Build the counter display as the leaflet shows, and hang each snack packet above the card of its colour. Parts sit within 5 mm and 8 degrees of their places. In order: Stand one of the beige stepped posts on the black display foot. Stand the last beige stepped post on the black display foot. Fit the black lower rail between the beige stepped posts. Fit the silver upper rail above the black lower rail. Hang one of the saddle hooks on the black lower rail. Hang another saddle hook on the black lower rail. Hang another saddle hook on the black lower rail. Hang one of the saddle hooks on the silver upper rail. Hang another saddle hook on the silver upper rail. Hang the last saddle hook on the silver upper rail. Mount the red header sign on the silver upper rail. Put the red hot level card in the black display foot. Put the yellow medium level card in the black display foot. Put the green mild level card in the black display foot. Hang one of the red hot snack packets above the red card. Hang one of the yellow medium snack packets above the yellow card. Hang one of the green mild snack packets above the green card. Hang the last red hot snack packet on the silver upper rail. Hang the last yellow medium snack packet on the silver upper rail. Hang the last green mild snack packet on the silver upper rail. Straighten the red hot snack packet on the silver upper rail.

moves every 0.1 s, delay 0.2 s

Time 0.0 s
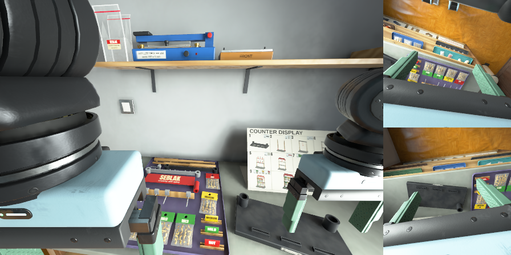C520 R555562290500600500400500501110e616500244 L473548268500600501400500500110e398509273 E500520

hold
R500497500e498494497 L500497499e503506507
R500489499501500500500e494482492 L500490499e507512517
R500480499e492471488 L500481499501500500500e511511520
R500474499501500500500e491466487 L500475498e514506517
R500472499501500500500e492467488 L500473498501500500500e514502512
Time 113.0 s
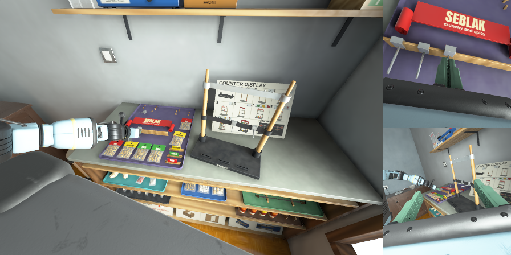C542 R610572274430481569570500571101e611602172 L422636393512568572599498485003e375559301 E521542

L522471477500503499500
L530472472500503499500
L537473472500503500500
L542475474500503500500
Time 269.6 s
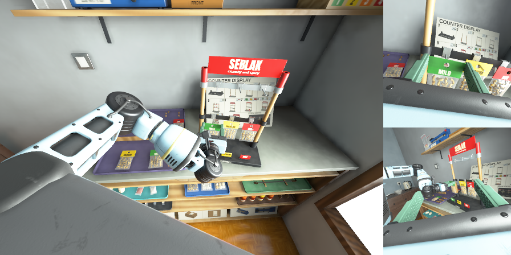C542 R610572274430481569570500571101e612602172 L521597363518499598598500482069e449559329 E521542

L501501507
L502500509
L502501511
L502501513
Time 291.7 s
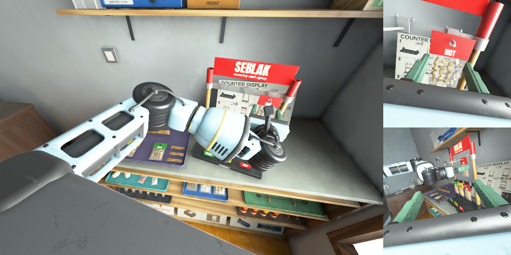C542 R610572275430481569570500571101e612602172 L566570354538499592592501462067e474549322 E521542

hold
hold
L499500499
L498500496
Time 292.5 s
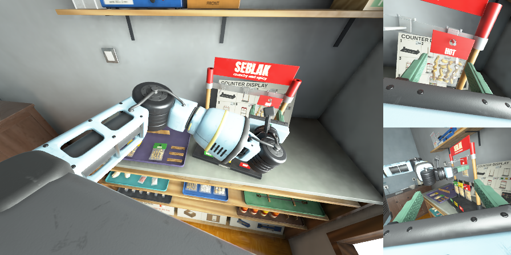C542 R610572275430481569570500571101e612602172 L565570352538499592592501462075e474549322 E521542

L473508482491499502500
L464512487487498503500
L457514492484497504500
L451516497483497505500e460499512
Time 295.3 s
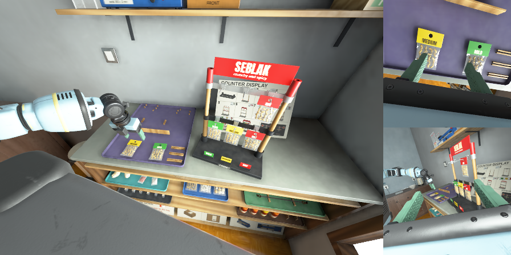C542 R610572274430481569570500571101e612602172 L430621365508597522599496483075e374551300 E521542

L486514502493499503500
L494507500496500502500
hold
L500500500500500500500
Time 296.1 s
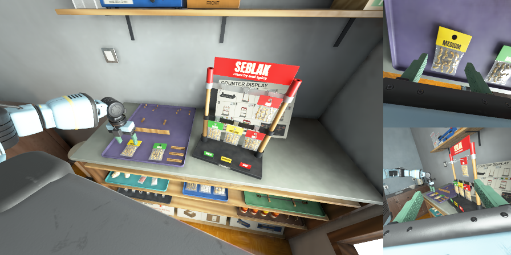C542 R610572274430481569570500571101e612602172 L417633368502600500599499487075e379554305 E521542

L502512500500503500500
L502515501501503500500
L501514500501502500500
L501513500
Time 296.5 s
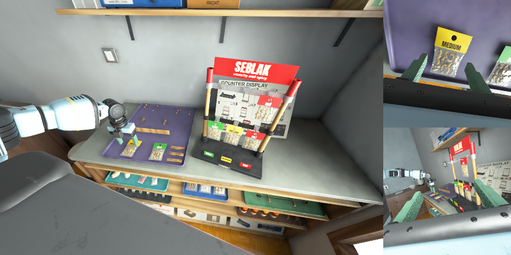C542 R610572274430481569570500571101e612602172 L418635368502600500599499485075e379555306 E521542

L500511500500501500500
L500510500
L500507500
L500505500
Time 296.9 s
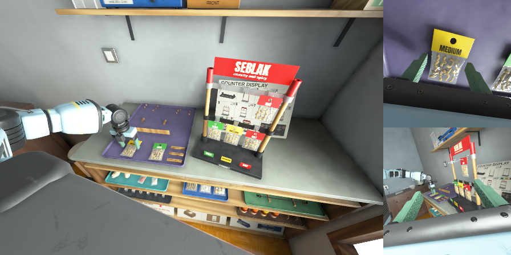C542 R610572274430481569570500571101e612602172 L418641368501600501598499482075e381557307 E521542

hold
hold
L501500500500500500460
L500500500500500500460
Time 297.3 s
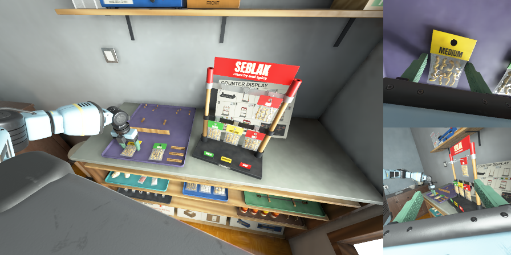C542 R610572274430481569570500571101e612602172 L418644368501600501598499482075e381557307 E521542

L500500500500500500460
L500500500500500500490
L500500500500500500490
L500500500500500500490
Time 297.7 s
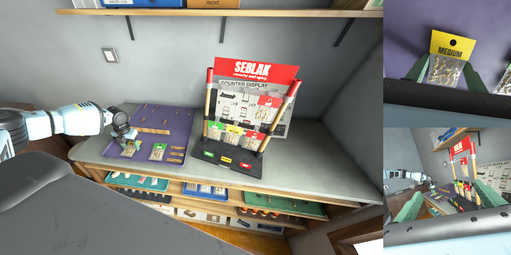C542 R610572274430481569570500571101e612602172 L418644368501600501598499482068e381557307 E521542

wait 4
L500495500
L500490500
L501483500
L503477500501500499500
L508472500505500498500
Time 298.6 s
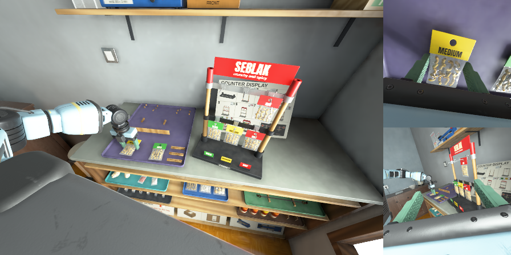C542 R610572274430481569570500571101e612602172 L418641368502600501598499482067e381557307 E521542

L514469499509501498500
L523467497513501497500
L530466496515502495500
L536467493516502495500e491491490
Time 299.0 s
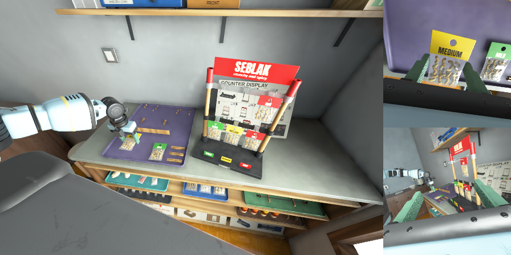C542 R610572274430481569570500571101e612602172 L423628367504599511598498481067e377553303 E521542

L540469491516502495500
L542470490516502495500
L544472489515501495500
L545473489514501495500
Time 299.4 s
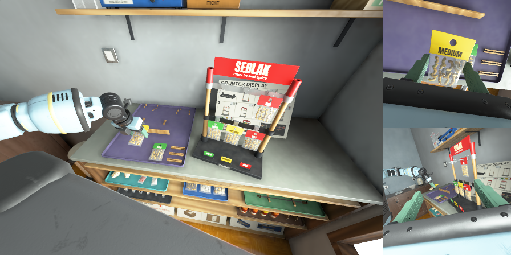C542 R610572274430481569570500571101e611602172 L439614364512593535597496478067e373550299 E521542

L546474489514502496500
L546476488514502496500
L547477488513501496500e521497522
L547477488513501496500e528496526
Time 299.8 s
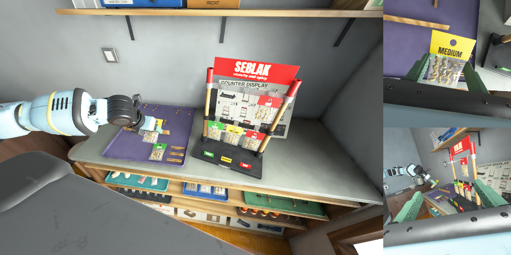C542 R610572274430481569570500571101e612602172 L459602358518582554597495475067e376549302 E521542

L548477489513502496500
L548480489513502496500
L548479489514501496500
L549480489514501496500
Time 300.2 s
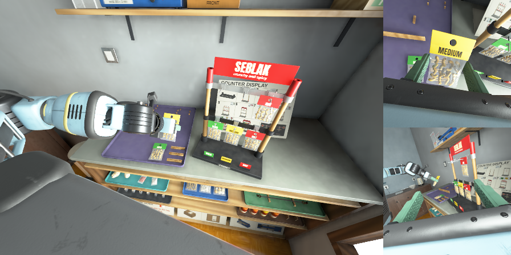C542 R610572274430481569570500571101e611602172 L479592353524569569596495472067e387549313 E521542

L550480490514502496500
L550480492514502496500e554499519
L550481493515502496500e555498515
L550482495516502496500
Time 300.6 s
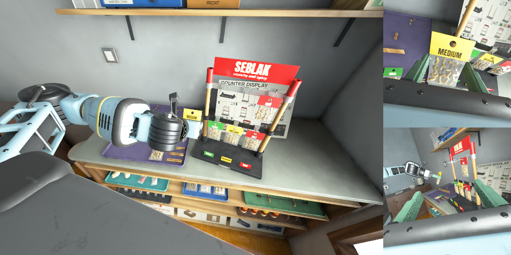C542 R610572274430481569570500571101e612602172 L501583349529551581595496469067e408550325 E521542

L549483497516502496500
L548483500516502495500
L545484503517502495500
L540487506517502495500
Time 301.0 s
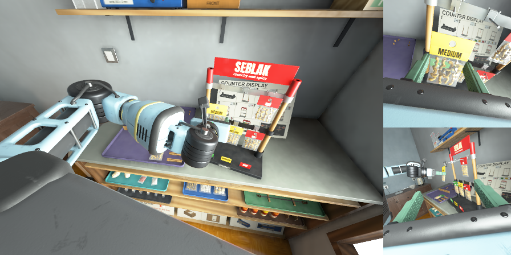C542 R610572275430481569570500571101e612602172 L520576348533532589594498466067e432550330 E521542

L535488508515502495500
L524492508512502497500
L514496506508501498500
L506498504
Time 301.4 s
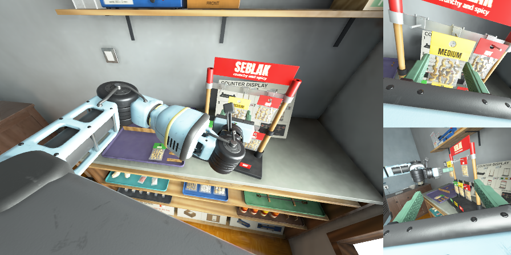C542 R610572275430481569570500571101e611602172 L539569350537505593593499463067e449551329 E521542

hold
hold
hold
L500500500
hold
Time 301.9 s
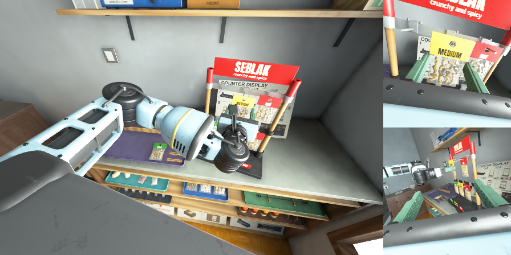C542 R610572275430481569570500571101e612602172 L542568352538500593593500462067e453552329 E521542

L500500501499500501500
L500501502498501501500
L500501502497501501500
L500500503497500501500
L501500505
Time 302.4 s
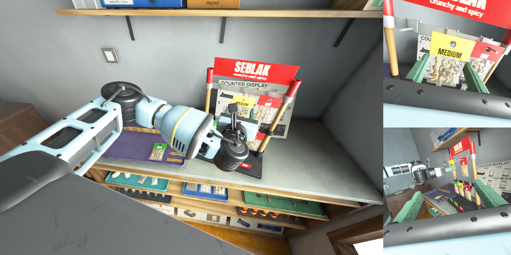C542 R610572275430481569570500571101e612602172 L542569352538501593593500462067e452551329 E521542

L502501507
L504501509
L505501511e501496500
L505501512
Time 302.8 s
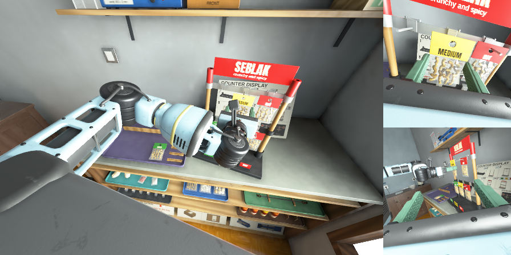C542 R610572275430481569570500571101e612602172 L542569354538504592593500462067e451551329 E521542

L505501513
L504502510
L502502505
L501501502
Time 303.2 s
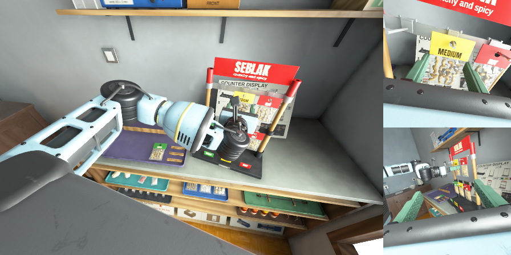C542 R610572275430481569570500571101e612602172 L545569360538504592593500462067e452550329 E521542

hold
hold
L500500500500500500510
L500500500500500500508
hold
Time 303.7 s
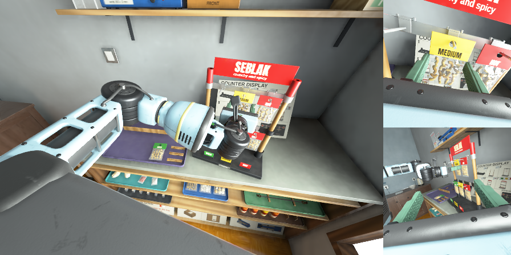C542 R610572275430481569570500571101e612602172 L545570361538504592593500462067e452551329 E521542

hold
L499500499
L498500496
L496499492
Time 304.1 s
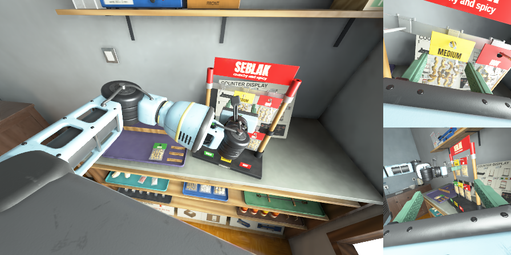C542 R610572275430481569570500571101e612602172 L545570361538504592592500462075e452551329 E521542

L493499485499500501500
L490500480498500501500
L485503479495499501500
L480507482491498502500
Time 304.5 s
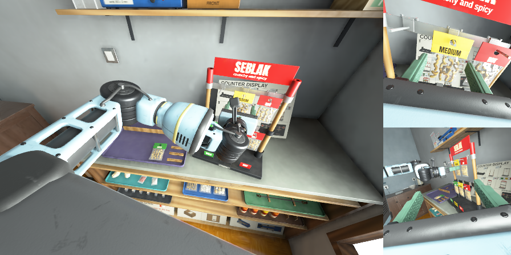C542 R610572275430481569570500571101e612602172 L543570357538505592592500462075e452551329 E521542

L475511486487498504500
L470515491484498505500
L466517496482497505500
L464518501482497504500e466498501
